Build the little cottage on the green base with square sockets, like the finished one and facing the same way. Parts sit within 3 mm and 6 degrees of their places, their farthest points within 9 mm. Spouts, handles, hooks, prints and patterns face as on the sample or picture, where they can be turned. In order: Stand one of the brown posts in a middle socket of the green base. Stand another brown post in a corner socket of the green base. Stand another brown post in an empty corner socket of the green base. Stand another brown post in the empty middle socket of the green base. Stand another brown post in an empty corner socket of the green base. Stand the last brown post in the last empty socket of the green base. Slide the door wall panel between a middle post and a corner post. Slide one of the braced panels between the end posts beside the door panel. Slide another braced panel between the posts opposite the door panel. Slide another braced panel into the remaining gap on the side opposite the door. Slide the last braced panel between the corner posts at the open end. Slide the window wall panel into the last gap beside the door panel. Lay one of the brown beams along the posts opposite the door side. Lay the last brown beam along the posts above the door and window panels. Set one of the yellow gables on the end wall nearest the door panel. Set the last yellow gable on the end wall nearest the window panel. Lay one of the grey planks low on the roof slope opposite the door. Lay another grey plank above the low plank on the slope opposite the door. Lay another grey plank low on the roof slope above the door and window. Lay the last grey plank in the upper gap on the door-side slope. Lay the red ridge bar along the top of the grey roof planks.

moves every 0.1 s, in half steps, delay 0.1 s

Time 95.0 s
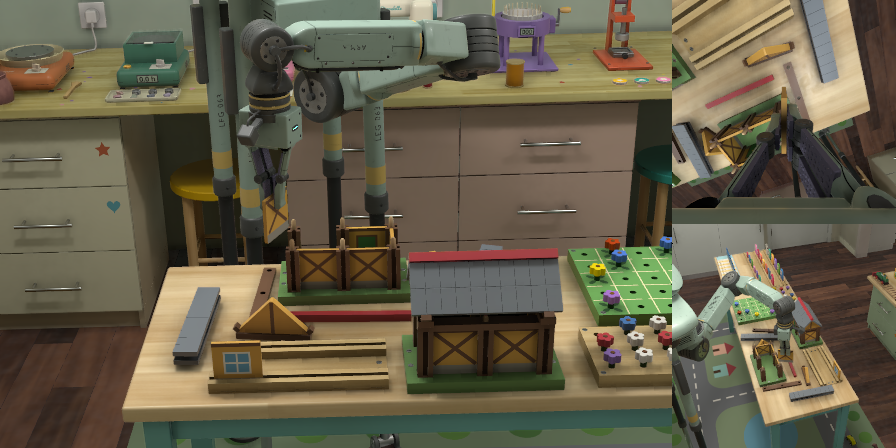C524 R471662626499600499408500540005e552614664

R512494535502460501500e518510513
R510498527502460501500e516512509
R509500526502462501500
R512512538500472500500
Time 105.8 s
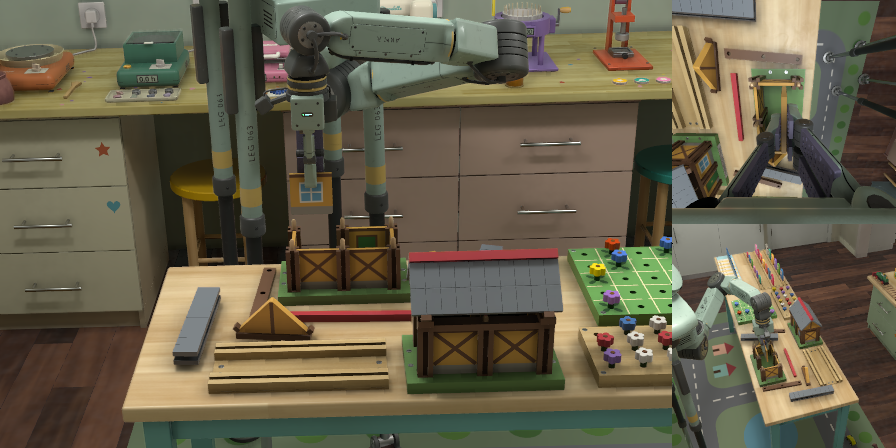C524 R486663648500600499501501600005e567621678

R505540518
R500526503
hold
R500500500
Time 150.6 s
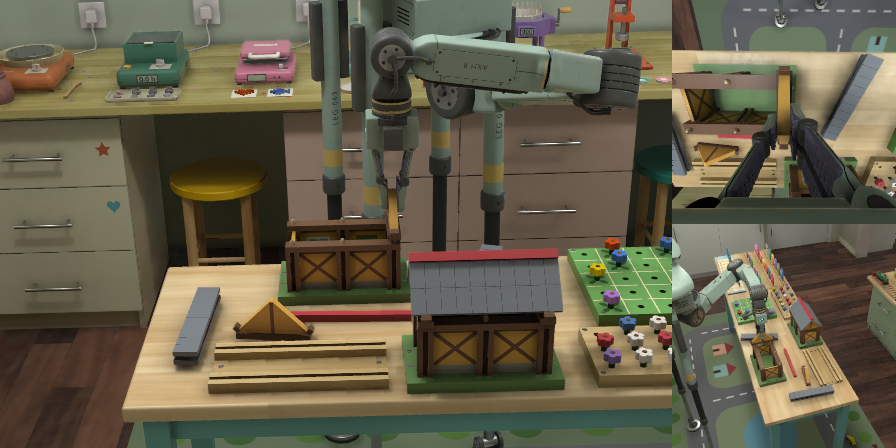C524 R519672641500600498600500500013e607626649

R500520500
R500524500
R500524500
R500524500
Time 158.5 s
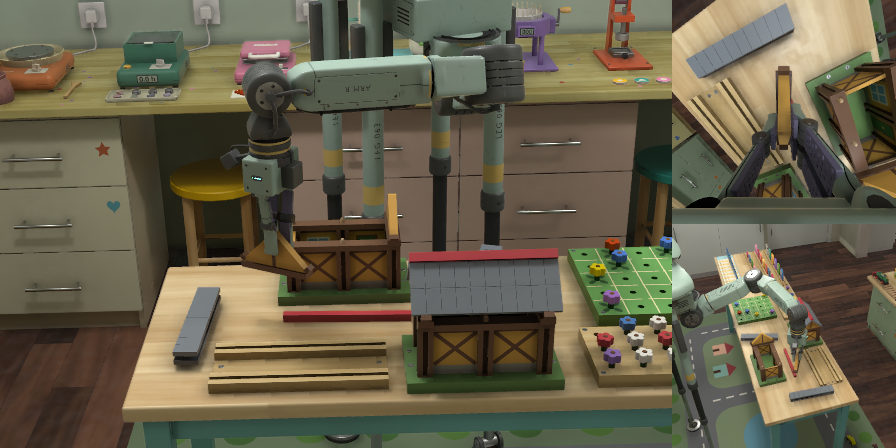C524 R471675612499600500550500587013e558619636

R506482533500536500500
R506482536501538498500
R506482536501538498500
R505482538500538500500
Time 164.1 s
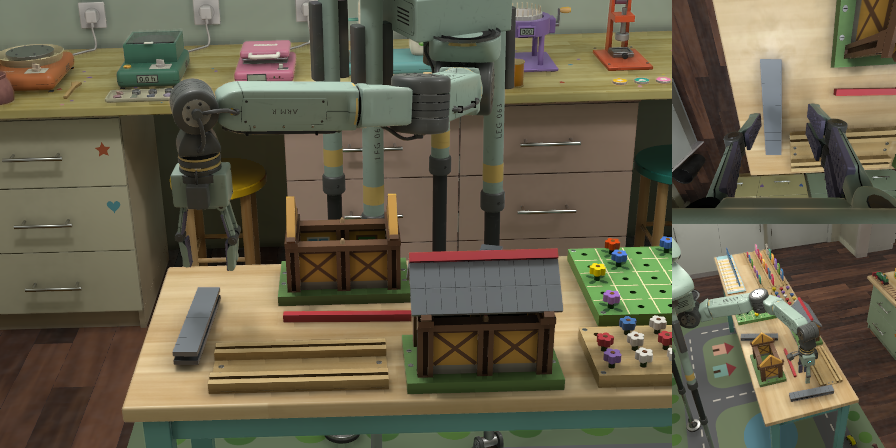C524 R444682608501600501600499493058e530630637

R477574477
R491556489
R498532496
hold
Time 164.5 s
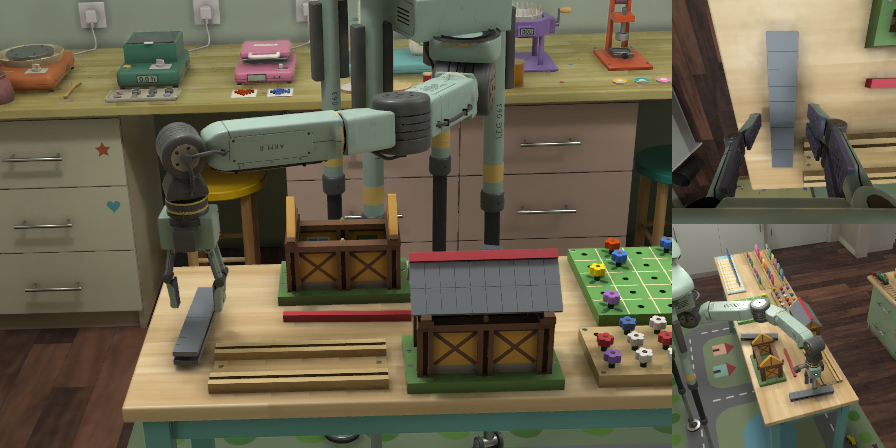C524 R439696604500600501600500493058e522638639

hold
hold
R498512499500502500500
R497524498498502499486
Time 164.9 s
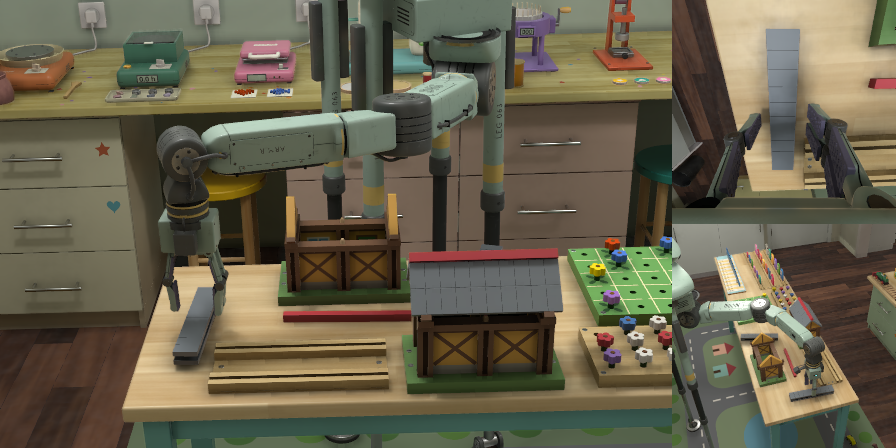C524 R439696604500600500600500493058e523638638

R497530498
R498524499
R500514500
hold
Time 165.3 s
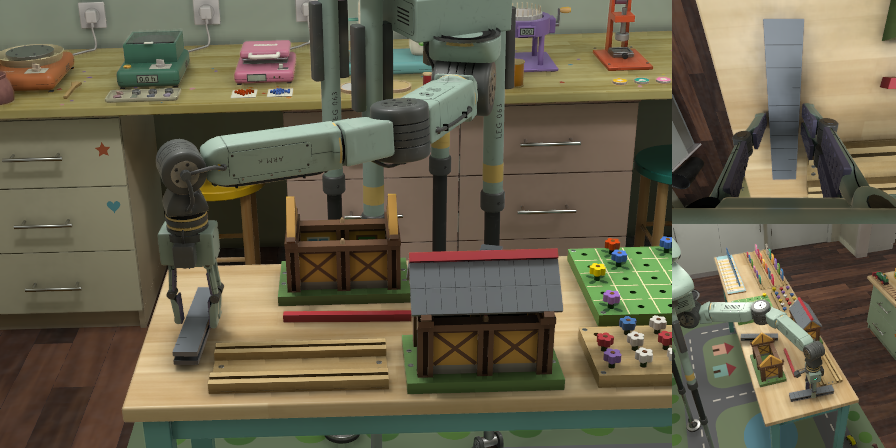C524 R439702604501600500600499492044e522641638

hold
R500500500500500500479
hold
hold
hold
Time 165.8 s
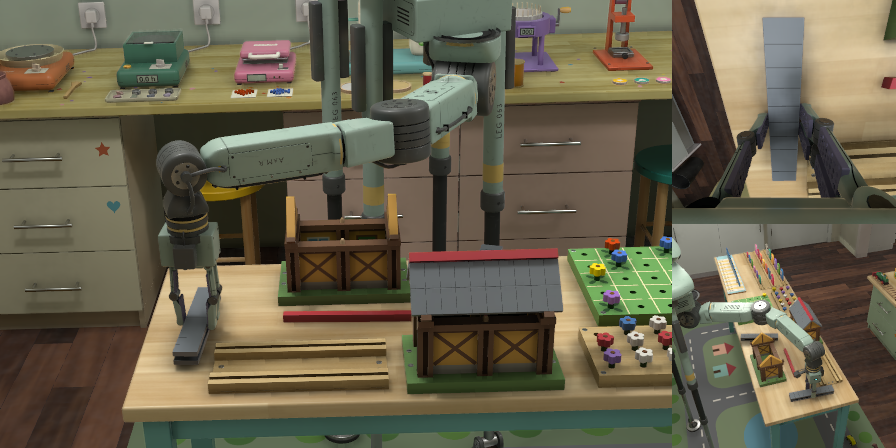C524 R439702604501600500600499492037e522641638

hold
hold
hold
hold
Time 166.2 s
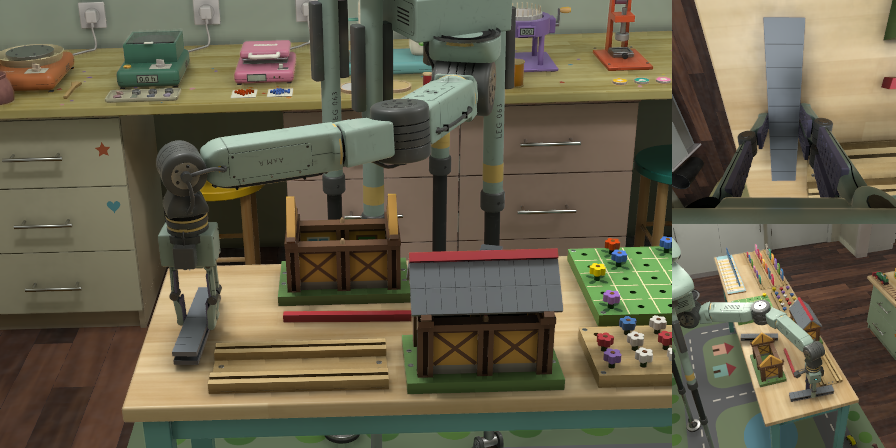C524 R439702604501600500600499492037e522641638

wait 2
R502476501
R506452502
R524444507504492498500
R541452512506484495500
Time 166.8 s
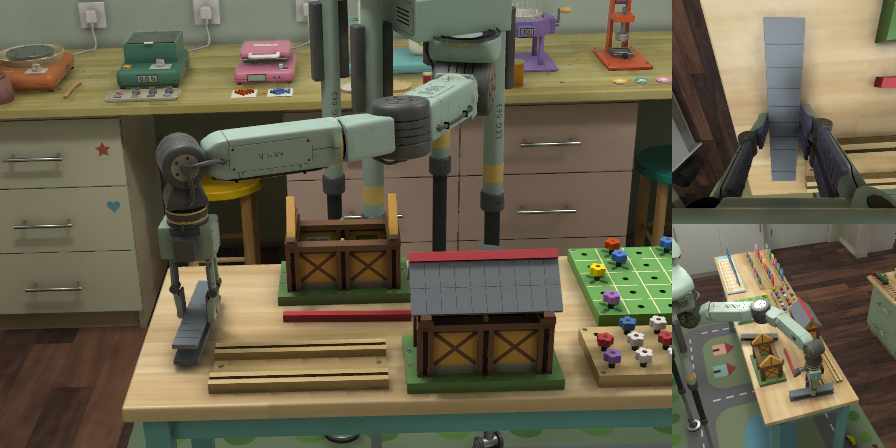C524 R439697604501600500600499492036e523639638

R542466510510476490500
R532478510512470486500
R529484511515466486500
R534484511514464483500
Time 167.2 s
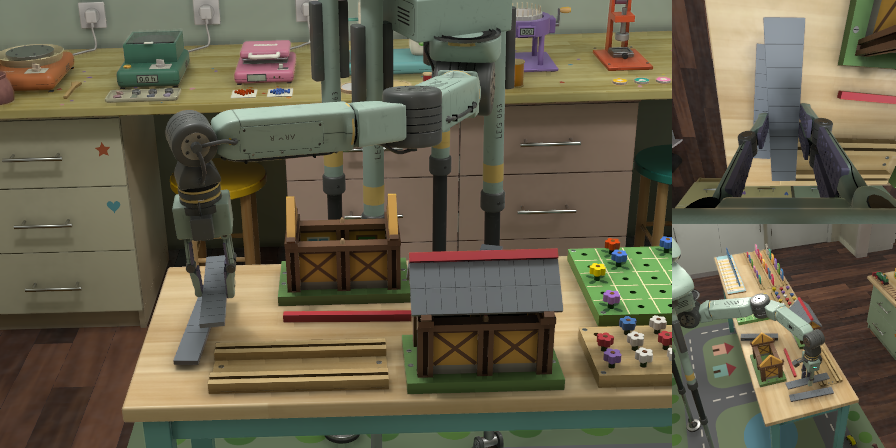C524 R447689606506600506599494508036e526635638

R541480512514464483500
R544480514513466485500
R547478513515466486500e522484496
R546478515515466486500e526476498
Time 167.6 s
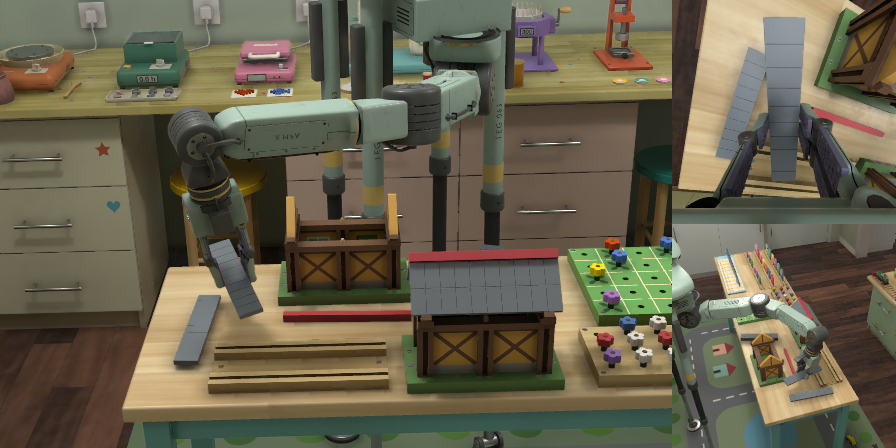C524 R455686609514597519593481532036e527634637

R546476515513464485500e524474497
R546478515513466485500e530474499
R546478515515466486500e531480497
R546478515515466486500e531486495
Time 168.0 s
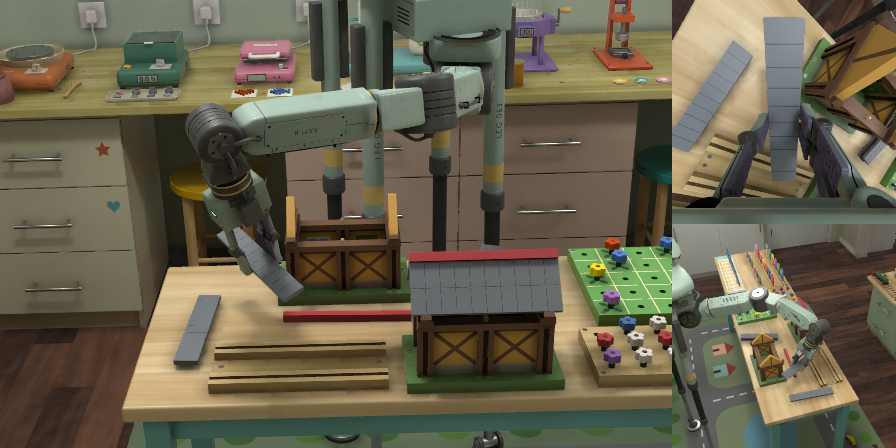C524 R465681612517593532579468551036e533628637

R547478513515464486500
R546478515515466486500
R546478515513466485500
R544478514513466485500
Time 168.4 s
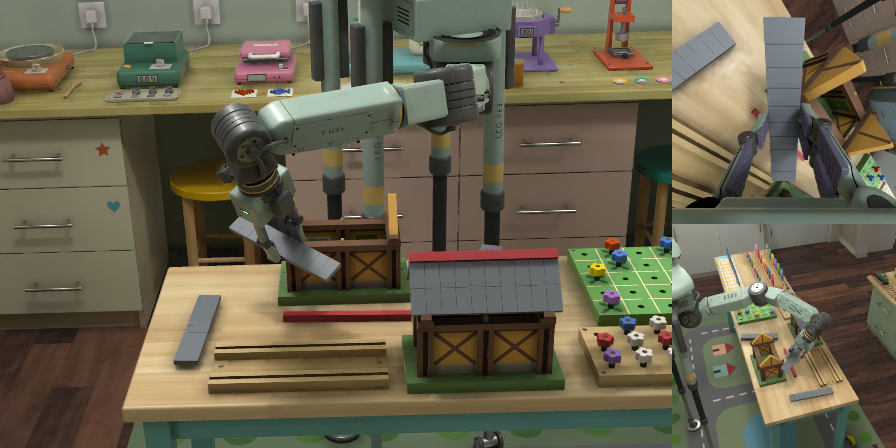C524 R475676615516587546560455566036e541626635

R546476515515466486500
R544478514515466486500
R541480512515464486500
R536482511515464486500
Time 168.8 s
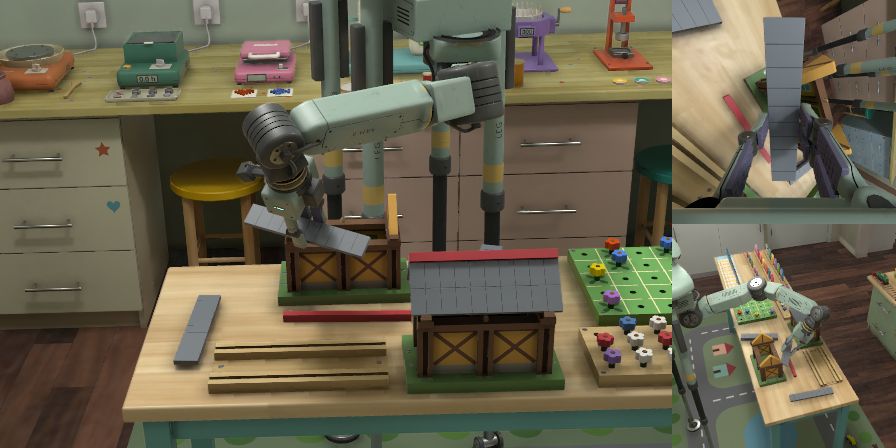C524 R484672618512581557537443573036e551625634

R531486512515466486500
R529488511513468485500
R537490514512472486500
R542494517510478490500e555486509
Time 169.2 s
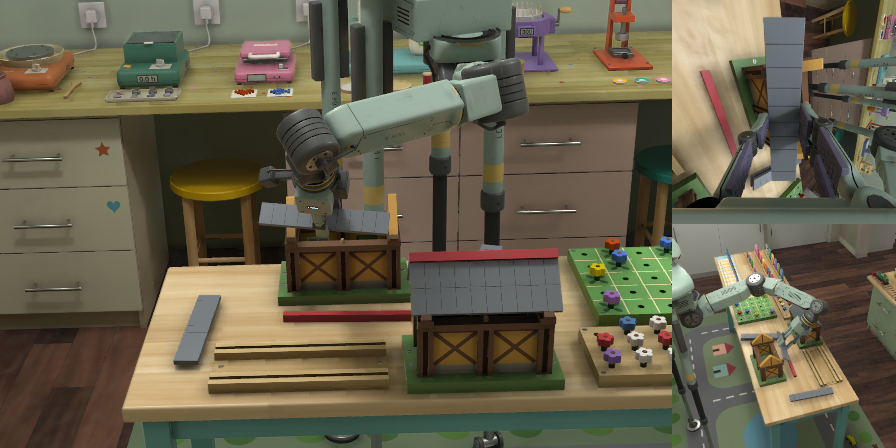C524 R491669620505574567512433573036e560624634

R532514520506486495500
R515532518
R505528511
R500510503
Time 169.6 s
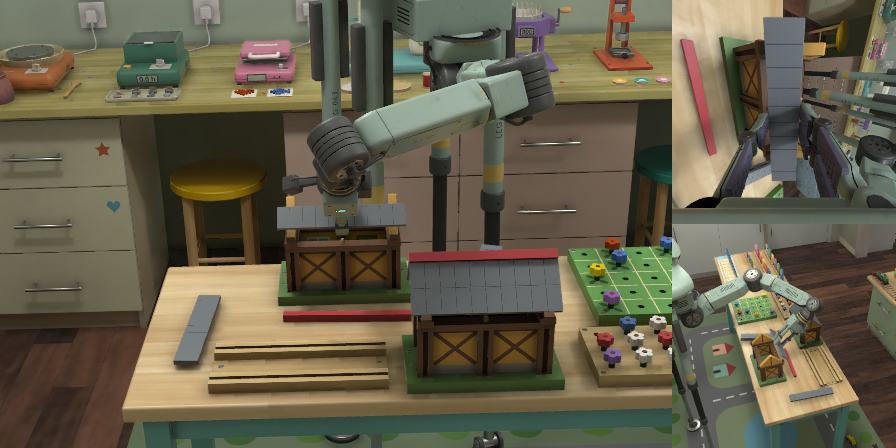C524 R497671624501571571500429571036e569624635

hold
hold
R499508512
R499516522
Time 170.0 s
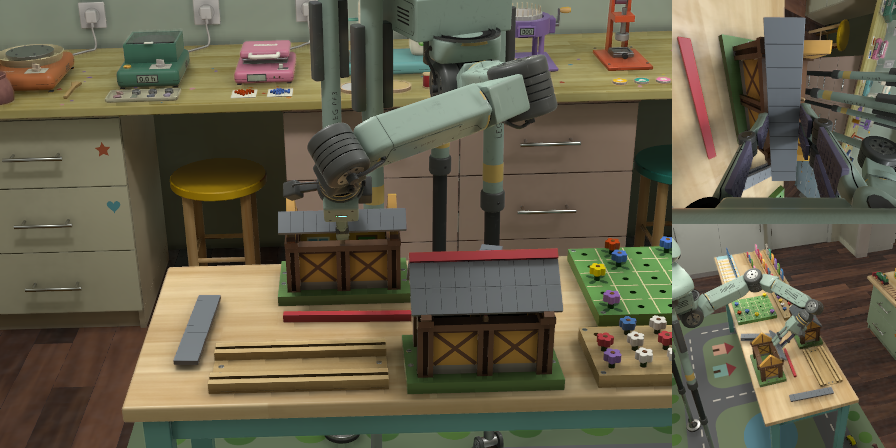C524 R497672625501571571500429571036e569624635

R499518519
R499514512
R499510504
hold
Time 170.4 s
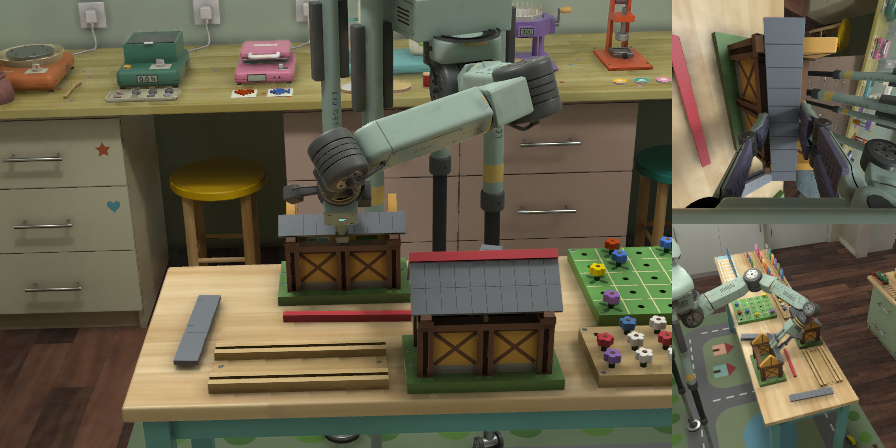C524 R497676628501571571501429571036e572625635

hold
R500502500
hold
hold
R500502500499500502510
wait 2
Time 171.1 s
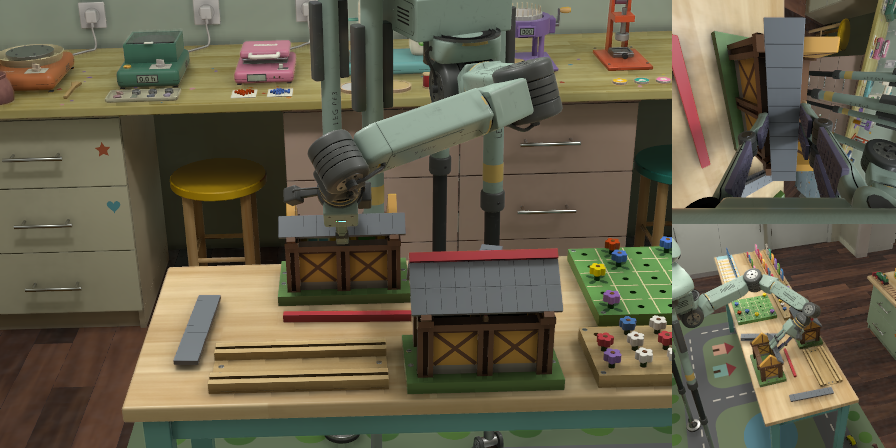C524 R497676628501570571501429570037e572625635

hold
hold
hold
R501484488
R496470478500500500511
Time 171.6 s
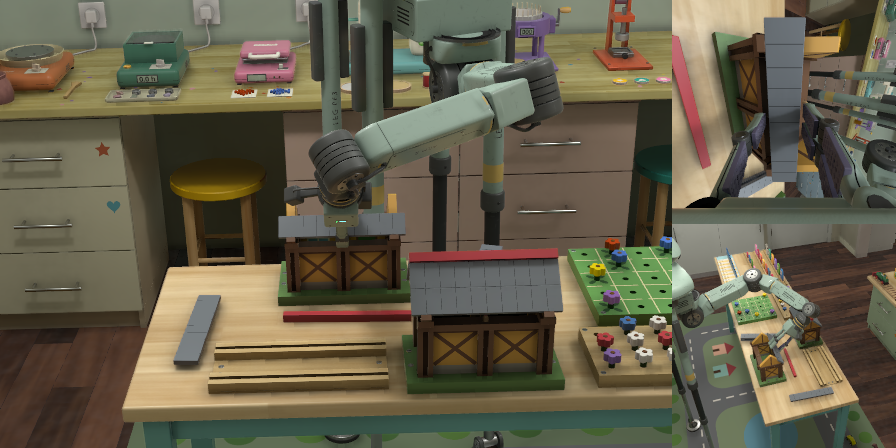C524 R497676628500571571501429571047e572625635

R478466472500496497500
R461476472496492495500
R461490480491482491500
R468502487486472488500
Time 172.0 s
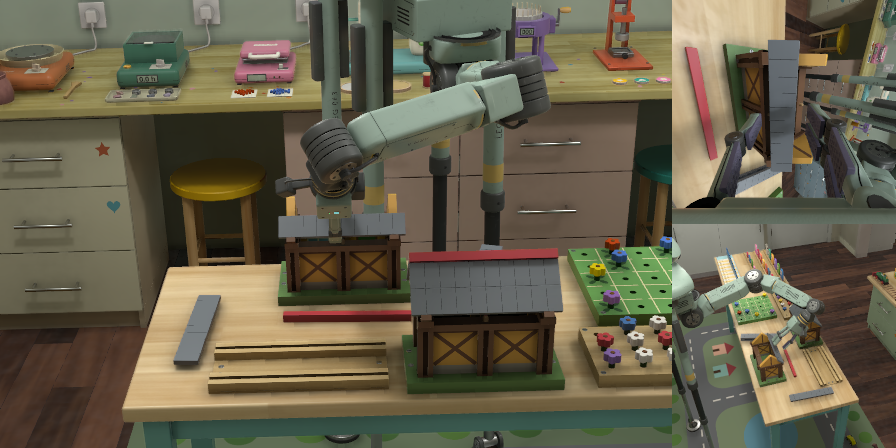C524 R493670623499571570498430571058e566624634

R471508489485466487500e499468509
R468512487485466487500
R462514485485466487500
R457518484485468487500
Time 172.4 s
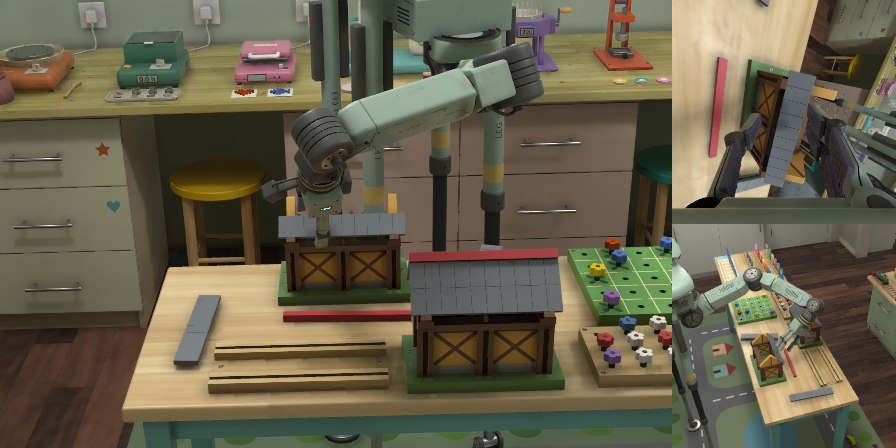C524 R486672620492579561475439575058e564619636

R453518484485466487500e486500500
R453518484485466487500e482504497
R453518484485466487500e480502498
R453518484485466487500e477504498
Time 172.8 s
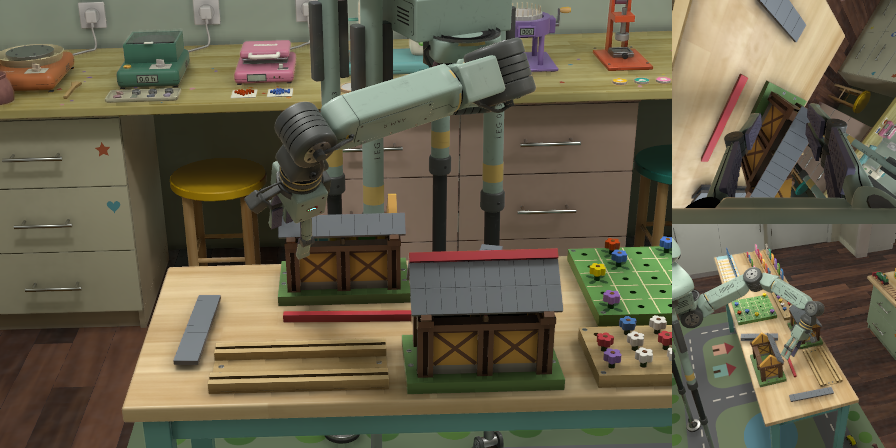C524 R477675617487586550452450572058e560618636

R453518484485466487500e474502499
R454520482485468487500e469496503
R455518483485468487500e467500501
R454518485485468487500e464504502
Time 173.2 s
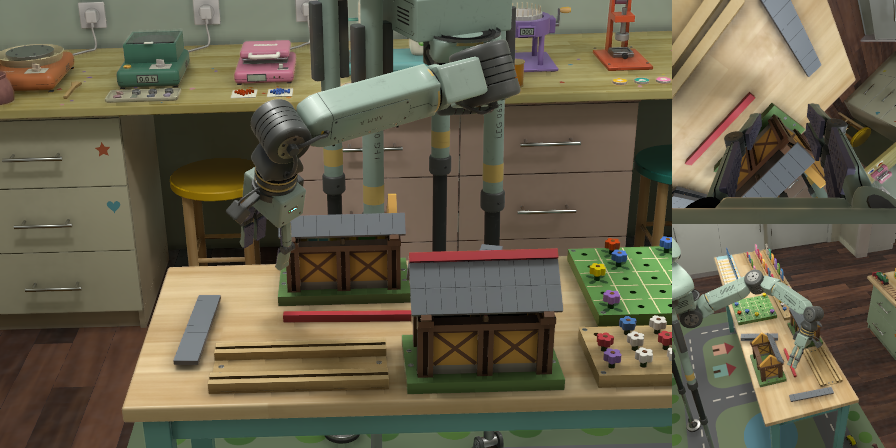C524 R467679613485592537430464562058e554618636

R453518484485466487500
R453518484485466487500
R454518485485468487500
R458516483485468487500
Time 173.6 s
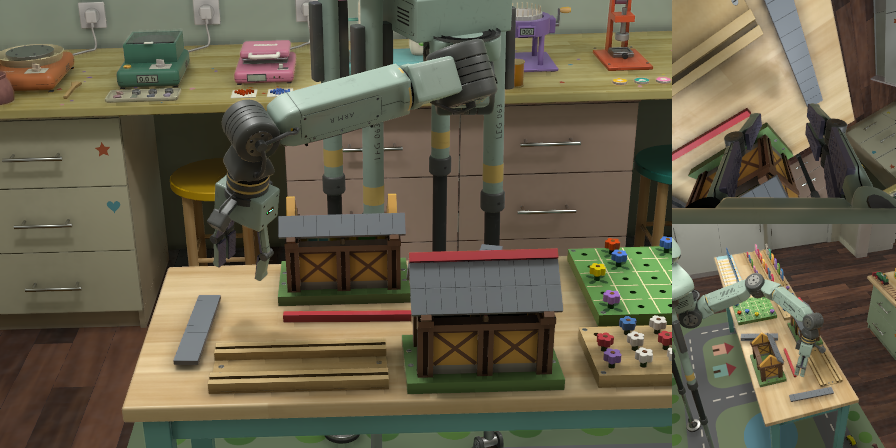C524 R457683610487596523414478546058e544618637

R462516485485468487500
R469514488483468486500e460506508
R475512490483466486500e467506509
R477514491485468487500
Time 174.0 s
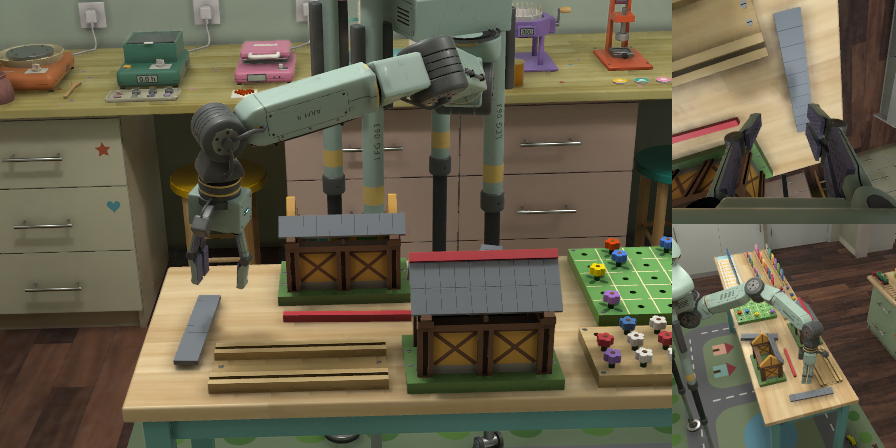C524 R449687607493599510404491526058e534618640

R466528489488474489500
R456542486492482494500
R465550487495492497500
R481548492
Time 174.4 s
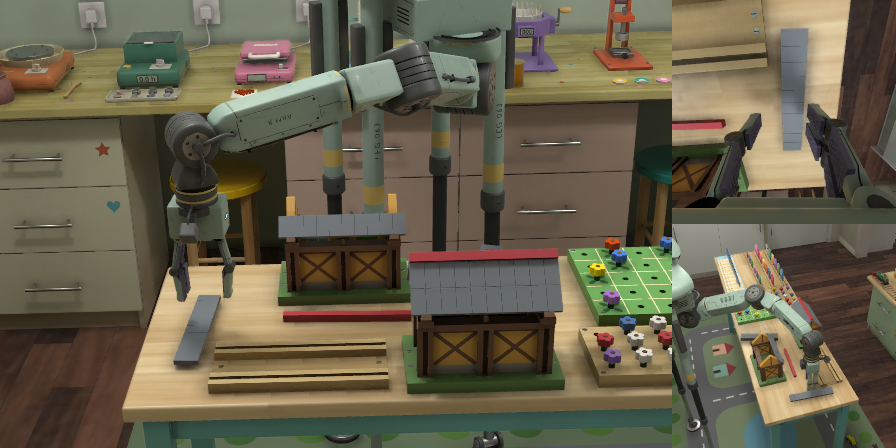C524 R442692605500600501400500507058e523621642

R494528498
hold
hold
hold
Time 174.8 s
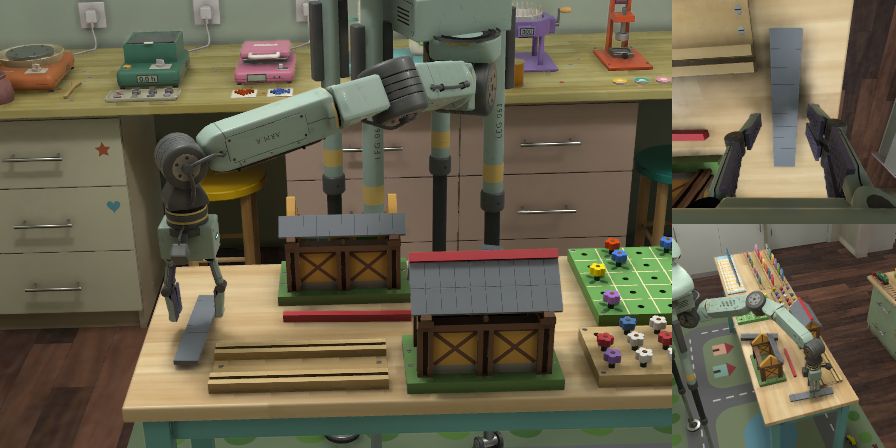C524 R439699604501600500400501507058e519626642

R498514499500500503500
R497526500500500503487
R499530502
R500524500
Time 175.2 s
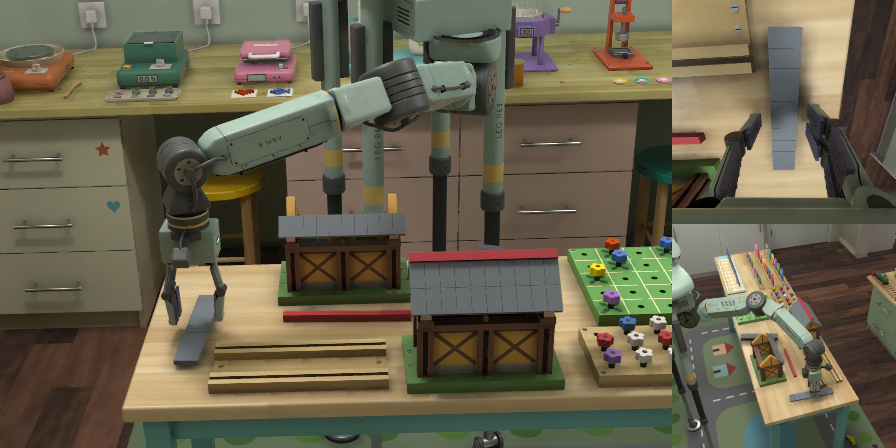C524 R439701604499600500400499507058e520627642

R500514500
hold
hold
R500500500500500500479
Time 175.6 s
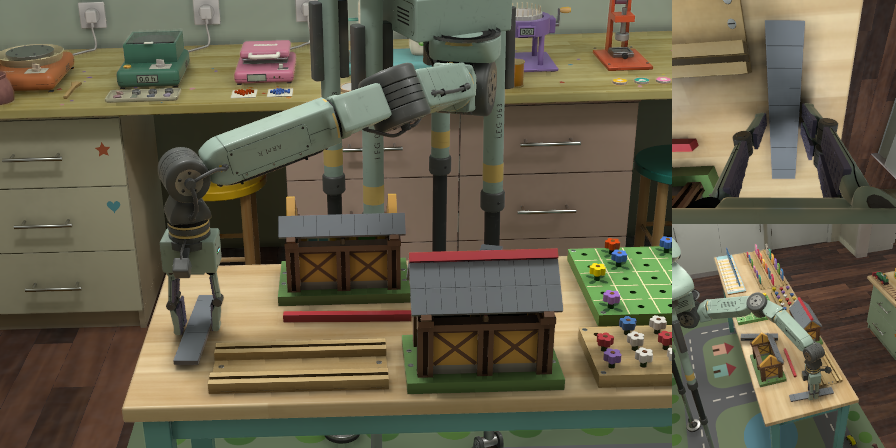C524 R439705604500600500400500507045e520628642

hold
hold
hold
hold
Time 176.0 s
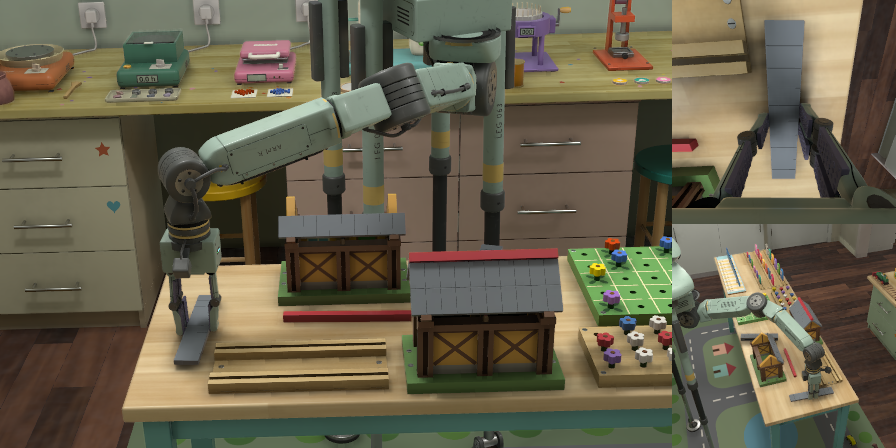C524 R439705604500600500400500507037e520628642

hold
hold
hold
R500476500
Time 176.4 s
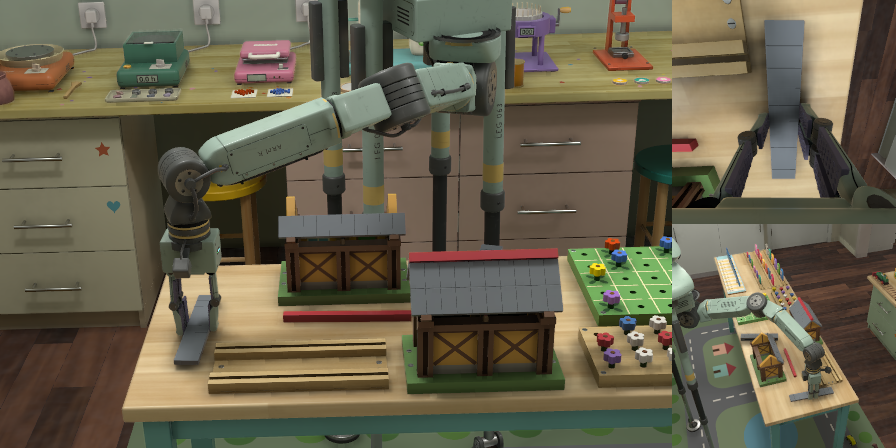C524 R439705604500600500400500507037e520628642

R500450500
R500420500
R500402500
R504392501
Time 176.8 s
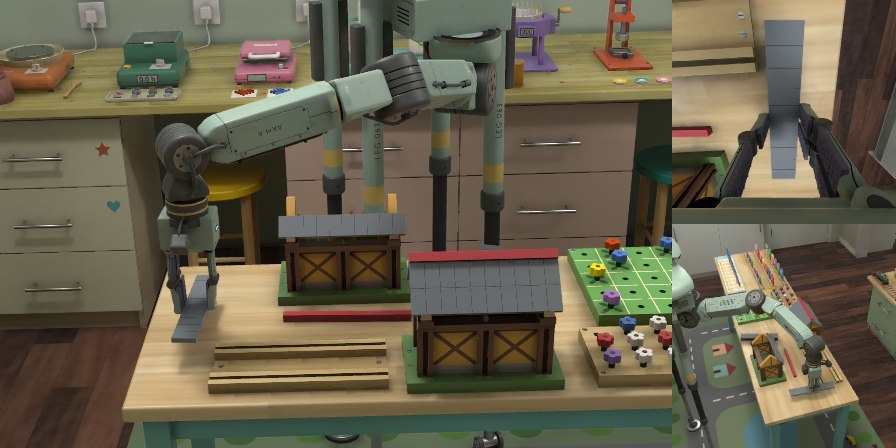C524 R439692604499600500400499507037e520624642

R511394505
R531404512500502500500e533458501
R546416518502506501500e558474487
R546444518507516505500e563498476
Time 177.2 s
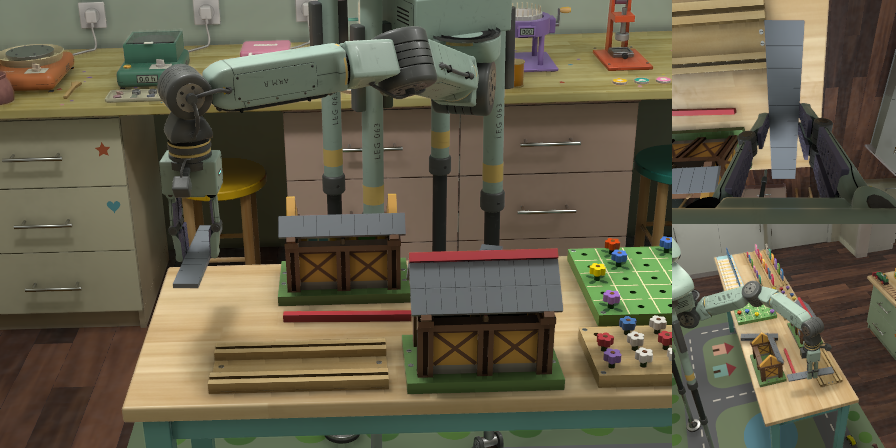C524 R443671606499600500400499508037e524614645

R536468515511526508500e553514476
R530484514515534510500e548518480
R528488512514534512500
R532484513514534512500
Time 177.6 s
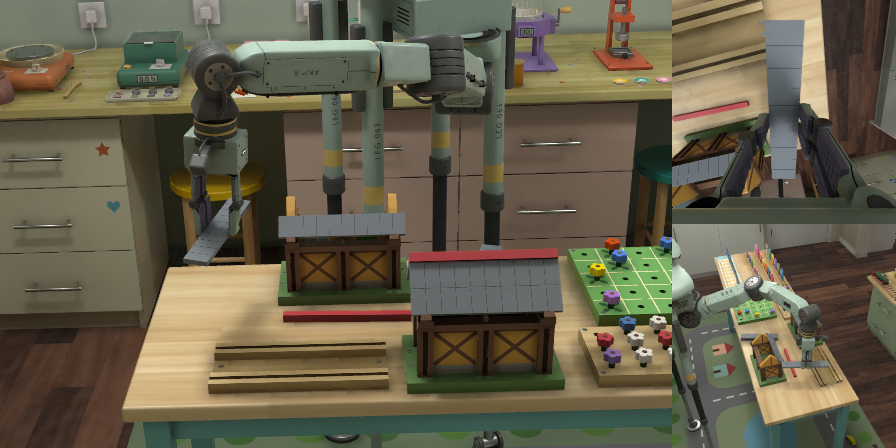C524 R451664609493599508404491527037e536615640

R534488514514534512500
R536490515514534512500
R537490516512534511500
R539490518513534509500
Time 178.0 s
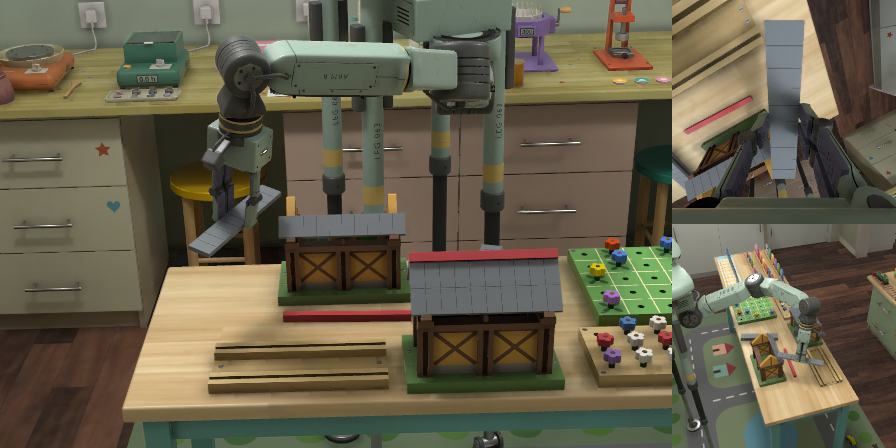C524 R458661612488597519415480548037e545617637

R541492519513534509500
R543494518514534512500
R545494519514534512500e539508496
R547496521512534511500
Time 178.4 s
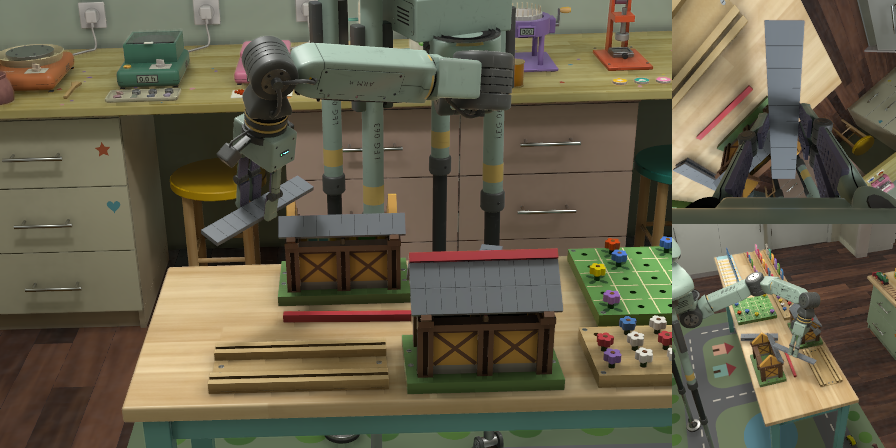C524 R467660616486594531432468566037e554621635

R547494521512532511500
R547496521515532510500
R548496519513534509500
R546496518512534511500
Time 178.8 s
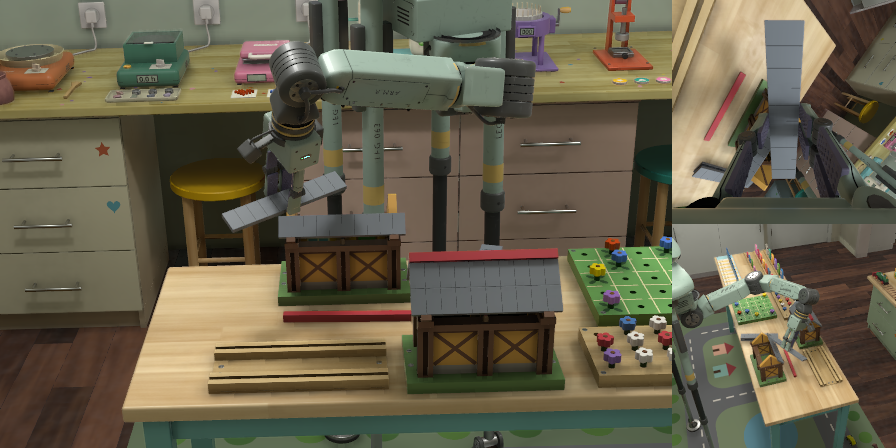C524 R477659620488590543452457576037e562623634

R548494519512534511500e527510500
R543496518515534510500e524498504
R539496518513534509500e515486506
R534498514512534511500e509490504
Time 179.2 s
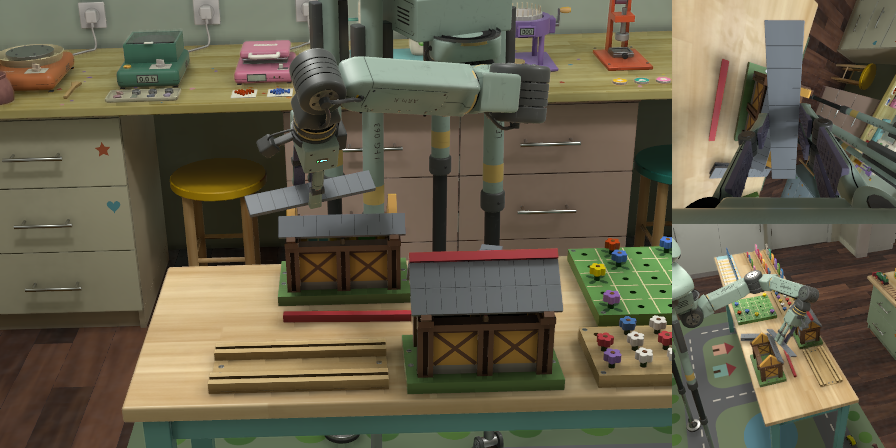C524 R487658624493584553476447581037e568626634

R531500515512534511500e506498502
R539506518510528510500e520500502
R544514524508520506500e538508505
R533528523505510503500e535514503
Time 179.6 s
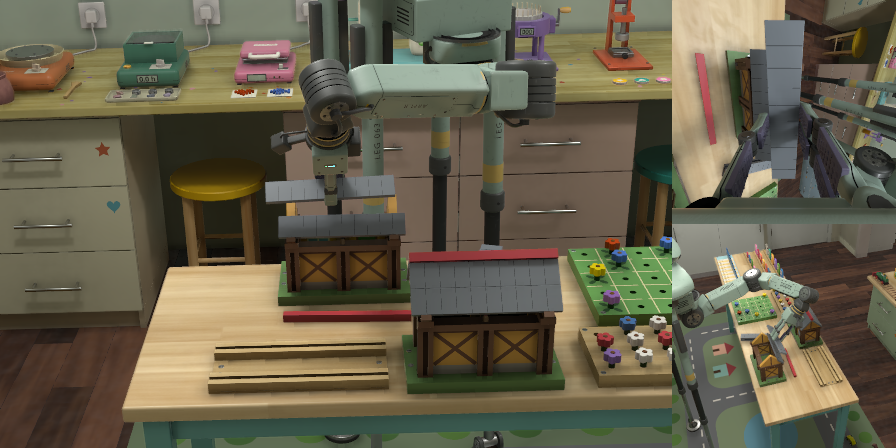C524 R494658627499580560498440580037e571624635

R513536519
R502526511
hold
hold
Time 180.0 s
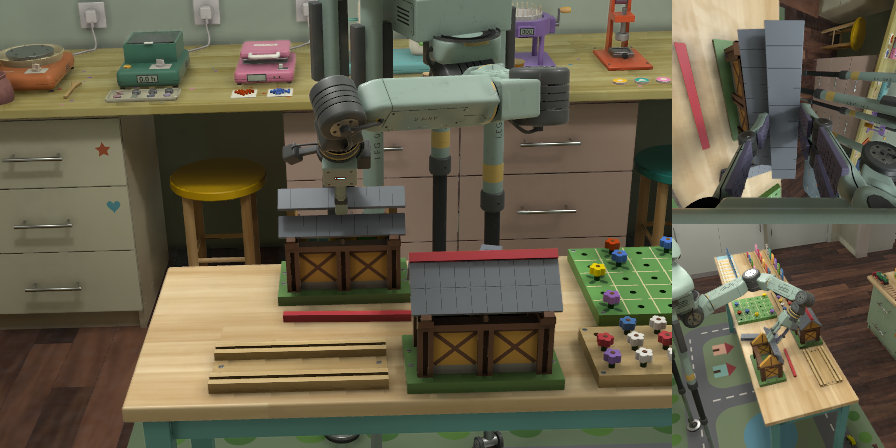C524 R497664631500579562501438579037e576627635

R498500499
hold
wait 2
R498500499
hold
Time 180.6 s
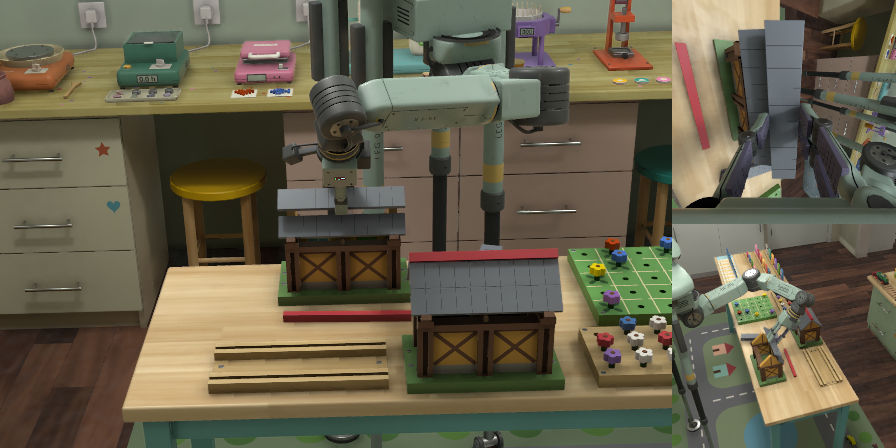C524 R497664631500579562501438579037e576627635

hold
hold
R501508513500502500500
R503516524
R502518521
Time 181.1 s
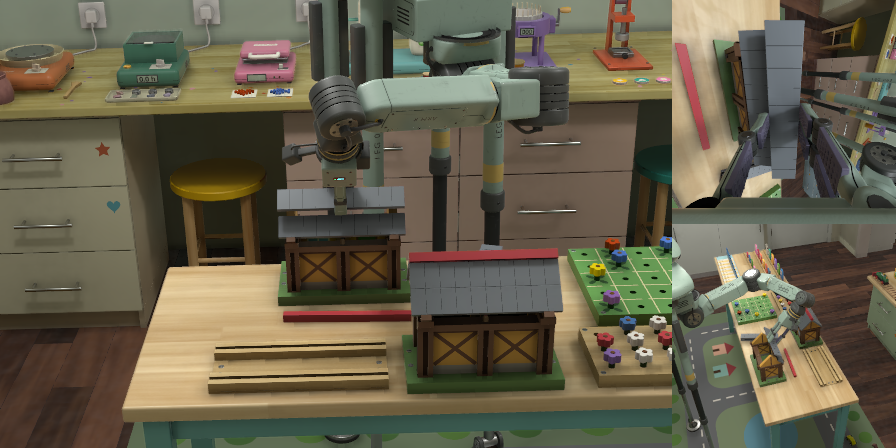C524 R497665631500579562501438579037e576628635

R502512511
R499508504
R500506500
hold
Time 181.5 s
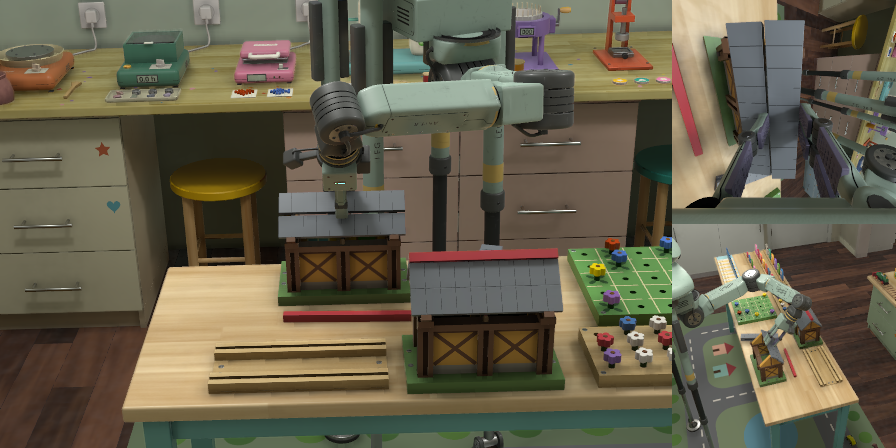C524 R497668635501579562501438579037e578629635

R500502500
hold
hold
R499502502500500500510
hold
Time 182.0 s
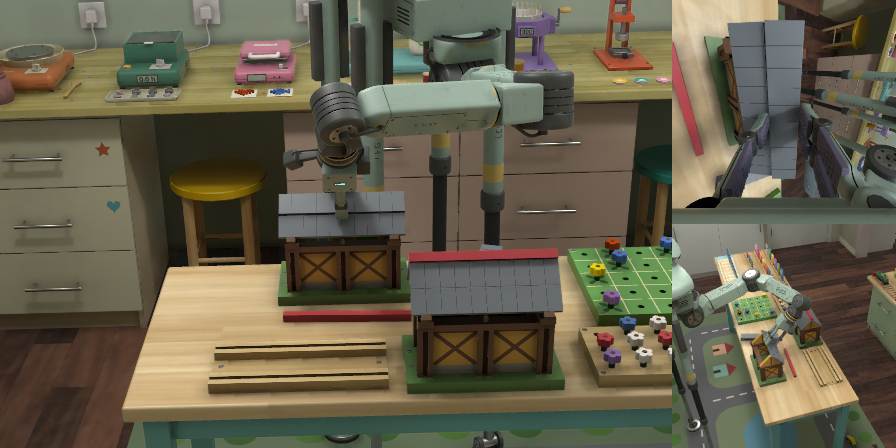C524 R497668634501579561501439579037e578629635

hold
hold
hold
R502500501
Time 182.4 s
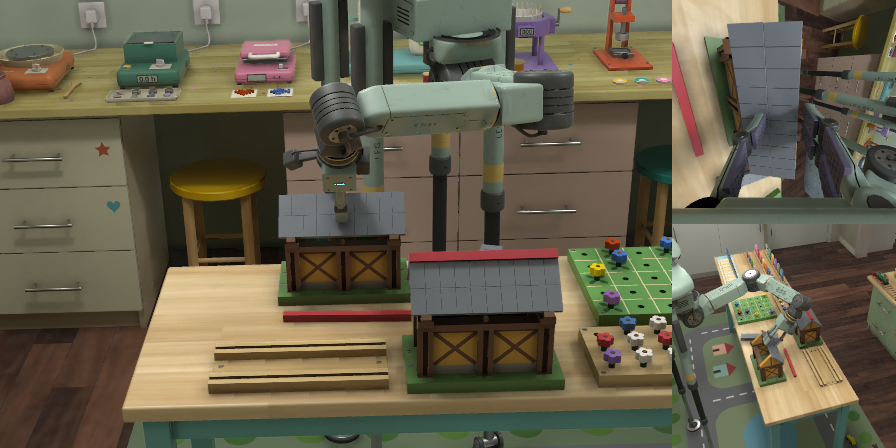C524 R497668634501579561501439579047e578629635

hold
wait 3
R499484494
R500466490
R500444493
